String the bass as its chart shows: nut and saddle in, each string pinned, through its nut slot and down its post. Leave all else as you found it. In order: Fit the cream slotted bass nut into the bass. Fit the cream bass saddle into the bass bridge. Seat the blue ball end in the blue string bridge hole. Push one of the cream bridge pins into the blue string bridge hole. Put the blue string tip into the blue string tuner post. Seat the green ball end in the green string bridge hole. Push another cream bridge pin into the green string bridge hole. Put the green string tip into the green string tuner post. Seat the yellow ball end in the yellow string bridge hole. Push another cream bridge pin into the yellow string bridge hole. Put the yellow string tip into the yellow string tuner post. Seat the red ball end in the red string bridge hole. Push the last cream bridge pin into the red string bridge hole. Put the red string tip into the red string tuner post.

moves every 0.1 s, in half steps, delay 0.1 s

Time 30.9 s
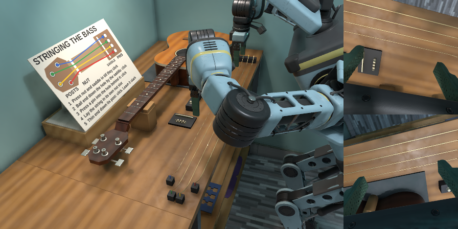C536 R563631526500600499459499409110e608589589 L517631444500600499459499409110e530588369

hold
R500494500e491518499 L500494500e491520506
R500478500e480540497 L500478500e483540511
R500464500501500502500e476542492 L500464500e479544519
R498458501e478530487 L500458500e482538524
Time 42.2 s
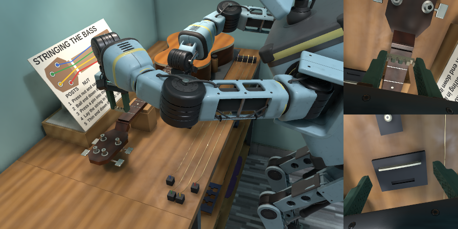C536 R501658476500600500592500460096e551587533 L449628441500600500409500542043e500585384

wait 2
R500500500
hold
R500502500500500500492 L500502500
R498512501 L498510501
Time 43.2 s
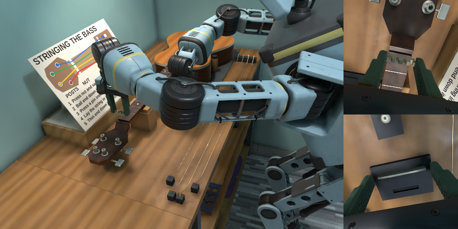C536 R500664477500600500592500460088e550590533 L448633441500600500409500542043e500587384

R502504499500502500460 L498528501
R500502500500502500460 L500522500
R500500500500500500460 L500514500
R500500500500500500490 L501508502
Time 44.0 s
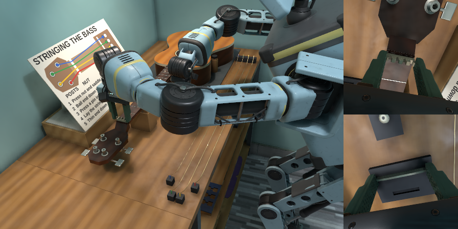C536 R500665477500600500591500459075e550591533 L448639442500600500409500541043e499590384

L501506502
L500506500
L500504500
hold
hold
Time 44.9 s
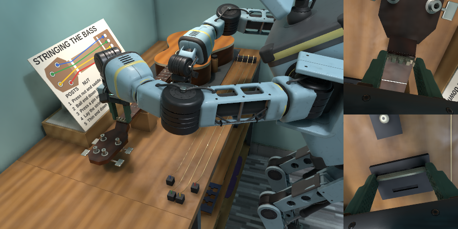C536 R500661476500600500591500459075e550587533 L448640442499600500409499542043e499591384

R496430502 L498524501
R496424502 L498522501
R496434500 L498514501
R496450500 L498504501
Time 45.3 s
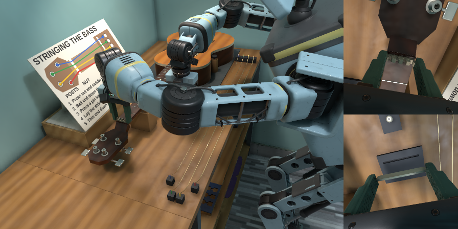C536 R500647477500600500591500459075e552581534 L448640442499600500409499542043e499591384

R498472501 L498498501
L498492501
hold
hold
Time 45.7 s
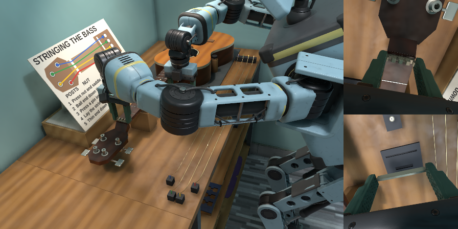C536 R500640477500600500591500459075e553578533 L448640442500600500409500542043e499591384

R501486502 L498492501502500499517
R501472506 L498488501
R503458521 L500480500
R508454541 L503472497500500500480
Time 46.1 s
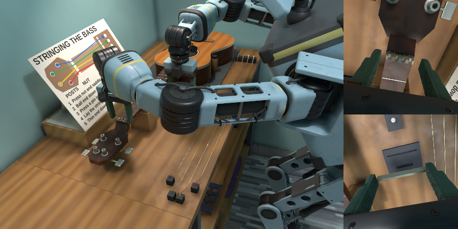C536 R500636478500600500591500459075e553576534 L448638442500600500409500542060e499590384

R514464568 L509468476
R517482589 L515474451e516484453
R519492599 L523488426498500501500
R521498603 L529502410
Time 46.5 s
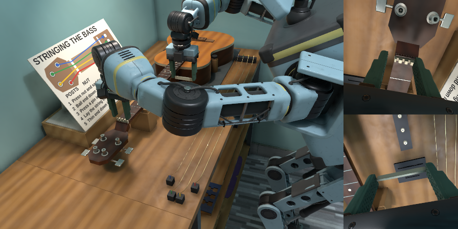C536 R503629494500600500591500459075e558572546 L450632435500600500409500542040e501587379

R521500603 L532508402
R519500604 L532508402
R519500604e547498564 L537510404
R519500604 L543516407
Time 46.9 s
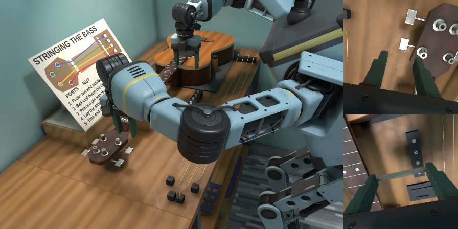C536 R508629520500600500591500459075e570572567 L459634410499600500409500542040e512591355

R521498603 L555524419498500501500
R521500603 L568532432
R519500604 L577538447
R519500604 L580542459
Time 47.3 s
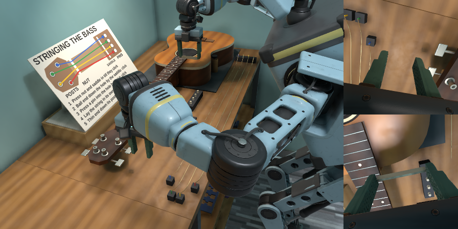C536 R511629540500600500591500459075e578573576 L471639396499600499409499542040e523594343

R519498604 L570542470
R519500604 L552540478499498498500
R519500604 L530538488
R519500604e538508525 L513532494
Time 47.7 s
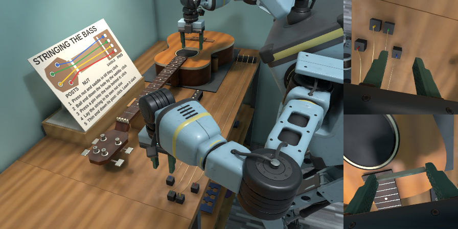C536 R515629564500600500591500459075e588576586 L485648390499600499409499541040e535598333

R519500604e533504520 L504518498
R519498604e530506517
R519498604500500500500e524508513 L498500501498500501500
R519500604
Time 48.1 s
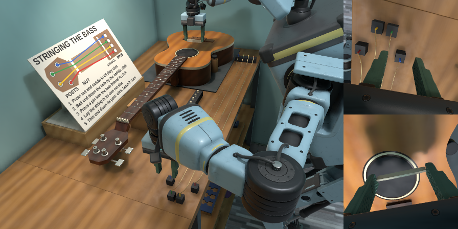C536 R520628590500600499591500459075e597578591 L486652390499600498409500541040e537599332

R518500602
R517500595
R515506581
R511512563
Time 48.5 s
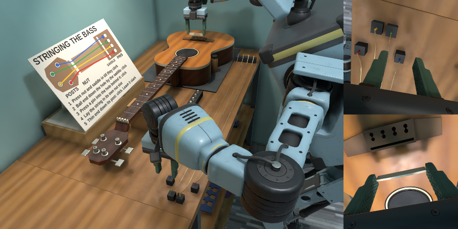C536 R524629611500600499591500459075e599581592 L486652390499600498409500541040e536599332

R506520537
R501524513
R501516502
hold
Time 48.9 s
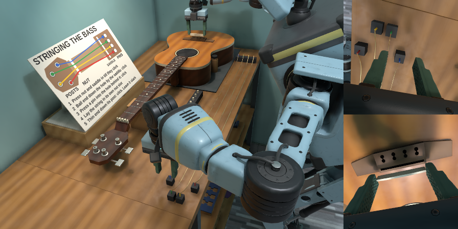C536 R524633616500600500591500459075e598583593 L486652390499600498409500541040e536599332

R499500498
hold
hold
hold
R503510501
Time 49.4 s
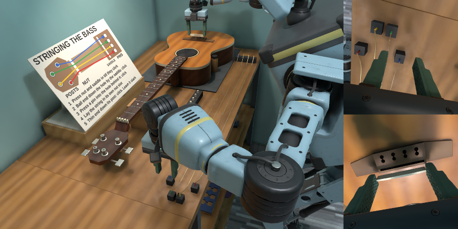C536 R524633616500600500591500459075e598583593 L486652390499600498409500541040e536599332

R505518502
R505520502
R503516501
R501510502
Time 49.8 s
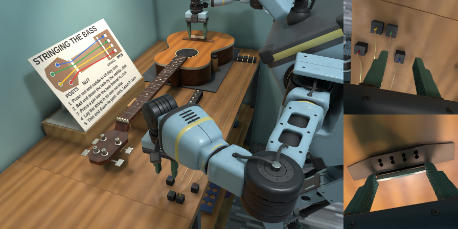C536 R525636616500600500591500459075e600585594 L486652390499600498409500541040e536599332

R501504502
R502504504
hold
R501506502
